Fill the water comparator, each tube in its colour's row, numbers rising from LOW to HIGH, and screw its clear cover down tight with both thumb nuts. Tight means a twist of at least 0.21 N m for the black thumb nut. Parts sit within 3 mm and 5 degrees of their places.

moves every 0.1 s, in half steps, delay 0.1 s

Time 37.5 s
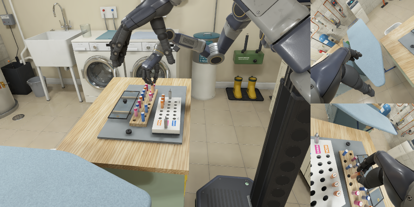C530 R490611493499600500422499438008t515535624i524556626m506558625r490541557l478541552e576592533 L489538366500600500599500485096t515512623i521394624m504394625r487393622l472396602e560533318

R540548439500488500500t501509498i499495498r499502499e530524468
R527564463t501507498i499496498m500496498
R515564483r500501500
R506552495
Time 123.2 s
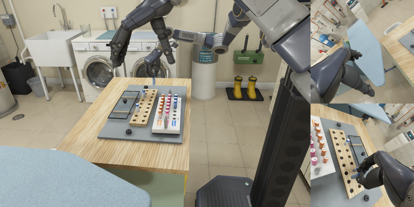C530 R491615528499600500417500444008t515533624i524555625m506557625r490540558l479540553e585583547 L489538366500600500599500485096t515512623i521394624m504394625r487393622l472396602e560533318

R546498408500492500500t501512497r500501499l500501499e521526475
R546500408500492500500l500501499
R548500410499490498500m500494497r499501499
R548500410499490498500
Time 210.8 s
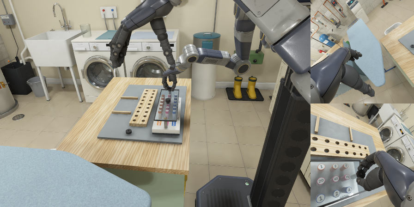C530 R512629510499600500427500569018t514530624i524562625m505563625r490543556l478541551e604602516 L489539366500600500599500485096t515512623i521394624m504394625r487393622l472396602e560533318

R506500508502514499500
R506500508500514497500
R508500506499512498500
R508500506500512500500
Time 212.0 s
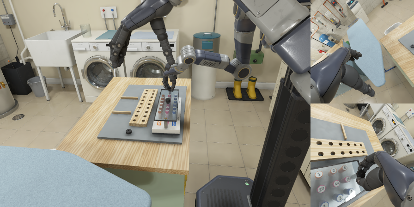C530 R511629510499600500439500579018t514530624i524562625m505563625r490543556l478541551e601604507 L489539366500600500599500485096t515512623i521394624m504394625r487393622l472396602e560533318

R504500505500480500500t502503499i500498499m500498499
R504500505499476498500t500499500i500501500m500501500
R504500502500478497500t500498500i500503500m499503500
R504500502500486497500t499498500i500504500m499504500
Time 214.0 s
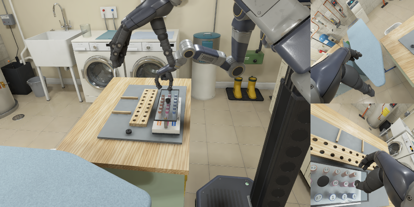C530 R503623499500600500410500544038t515520624i524573626m506573625r490540566l479539559e594603514 L489539366500600500599500485096t515512623i521394624m504394625r487393622l472396602e560533318

R454496444498464501500
R456498443498462501500
R455498441500462503500
R454498444500464503500e436470526
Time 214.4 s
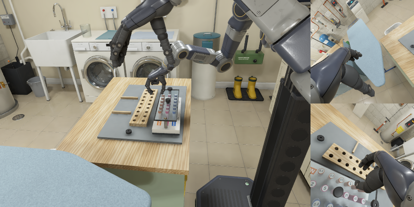C530 R492622487501600500401501517038t515520624i524573626m506573625r490540566l479539559e580598523 L489538366500600500599500485096t515512623i521394624m504394625r487393622l472396602e560533318

R454498444498464501500
R456500446498462501500
R457500444498462501500
R457500444498462501500
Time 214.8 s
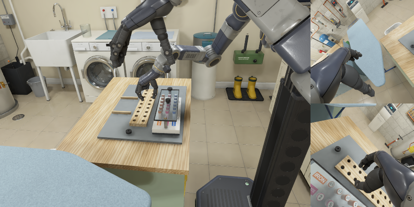C530 R482622474500600501401500489038t515520624i524573626m506573625r490540566l479539559e566591526 L489539366500600500599500485096t515512623i521394624m504394625r487393622l472396602e560533318

R456500443498462501500
R456502446498464501500
R457506447498464501500
R457514450498464501500
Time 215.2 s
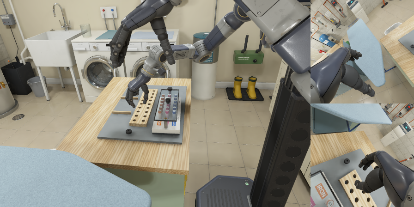C530 R472623461500600500408500461038t515520624i524573626m506573625r490540566l479539559e552584524 L489539366500600500599500485096t515512623i521394624m504394625r487393622l472396602e561533318

R459528453500462500500
R466540458498462501500
R473554470500464503500
R483564483500466503500
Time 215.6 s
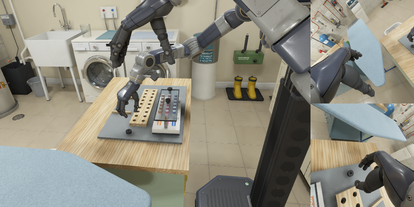C530 R462628449501600500423501437038t515520624i524573626m506573625r490540566l479539559e541578517 L489539366500600500599500485096t515512623i521394624m504394625r487393622l472396602e561533318

R492562494498480501500e487498472
R500554503
R502540506
R504526505501500502500
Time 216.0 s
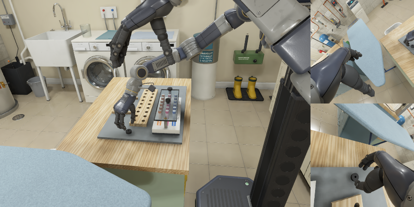C530 R460641446500600500434500425038t515520624i524573626m506573625r490540566l479539559e539577510 L489539366500600500599500485096t515512623i521394624m504394625r487393622l472396602e561533318

R503512503
hold
hold
hold
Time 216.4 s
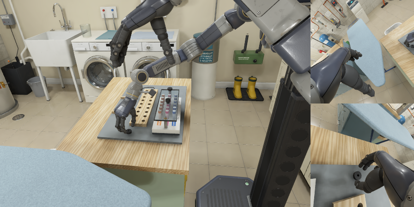C530 R460645447500600500434500425038t515520624i524573626m506573625r490540566l479539559e539578509 L489539366500600500599500485096t515512623i521394624m504394625r487393622l472396602e561533318

hold
hold
R504496502
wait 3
R503510503
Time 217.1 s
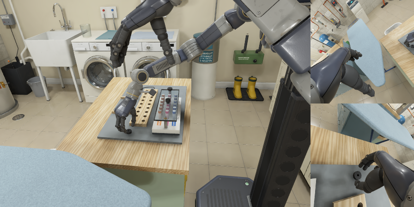C530 R460644447500600500434500425038t515520624i524573626m506573625r490540566l479539559e539578510 L489539366500600500599500485096t515512623i521394624m504394625r487393622l472396602e561533318

R503522503
R503522503
R501514502
R503506500
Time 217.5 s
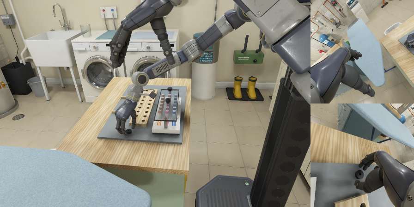C530 R460648447500600500434500425038t515520624i524573626m506573625r490540566l479539559e540579508 L489539366500600500599500485096t515512623i521394624m504394625r487393622l472396602e560533318

hold
R503498503
hold
Rt500503500i500494500m500496500
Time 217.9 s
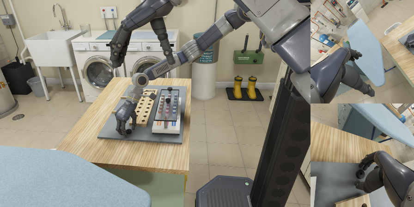C530 R460649447500600500434500425038t515520624i524573626m506573625r490540566l479539559e540579508 L489539366500600500599500485096t515512623i521394624m504394625r487393622l472396602e561533318

Rt500504500m500495500
Rt500504500i500494499m500495500
Rt500504501i500493500m500495500
Rt500503500m500495500
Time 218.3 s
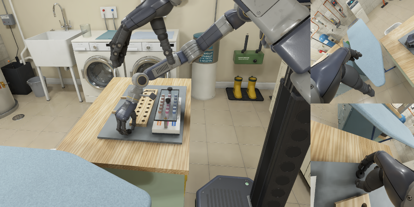C530 R460649447500600500434500425029t515524624i524567625m506568625r490540566l479539559e540579508 L489539366500600500599500485096t515512623i521394624m504394625r487393622l472396602e560533318

Rt500504500i500495500m500495500
Rt500501500i500499500m500495500
Rt500504499i499497499m500499499
Rt501513497i499493498m500496498r500500498l500500499
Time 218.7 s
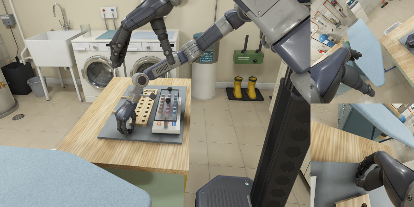C530 R460649447500600500434500425023t515525625i524563626m506563626r490540566l479539559e540579508 L489539366500600500599500485096t515512623i521394624m504394625r487393622l472396602e560533318

Rt501517495i499491497m500494497r500500497l501500497
R503494500r500500497
R503474500t501516496i498491497m500492497r500500497l501501497
R503450503500496500500r500500497
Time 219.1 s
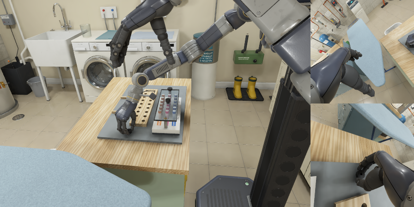C530 R460649447500600500434500425020t515527624i525562625m506563625r490540563l479539557e540579508 L489539366500600500599500485096t515512623i521394624m504394625r487393622l472396602e560533318

R507422502500484500500i498491497r500500497l500500498
R516402500499470498500t502517495r500500497l500500498e486470527
R538404500499462498500t502518495i498490497m499491497l500500498e492474535
R566420498500462500500t502520494i498489497m499490496r500501498l500501498e506488539
